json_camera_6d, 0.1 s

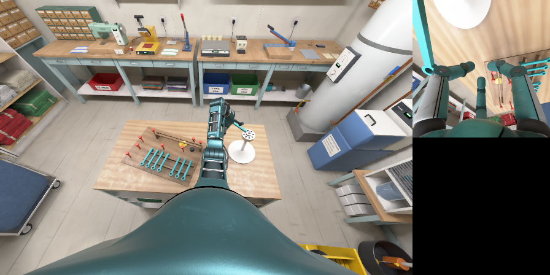R 103 -48 856, -6 55 83, -88 36 -30, 29, tips 0 -23 152, 20 11 152, -20 12 152. Base. Head 3 55. Camera 1697, 0 -58 -82
{"arm": {"position": [0.103, -0.048, 0.856], "rotation": [0.469, 0.750, -0.467, -0.881, 0.362, -0.304], "gripper": 0.029, "thumb": [0.000, -0.023, 0.152], "index": [0.020, 0.011, 0.152], "middle": [-0.020, 0.012, 0.152]}, "base": [0.000, 0.000, 0.000], "head": [0.050, 0.957]}

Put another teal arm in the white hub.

{"arm": {"position": [0.047, -0.005, 0.863], "rotation": [0.293, 0.795, -0.532, -0.955, 0.216, -0.203], "gripper": 0.029, "thumb": [0.000, -0.023, 0.152], "index": [0.019, 0.012, 0.152], "middle": [-0.020, 0.012, 0.152]}, "base": [0.000, 0.000, 0.000], "head": [0.052, 0.957]}
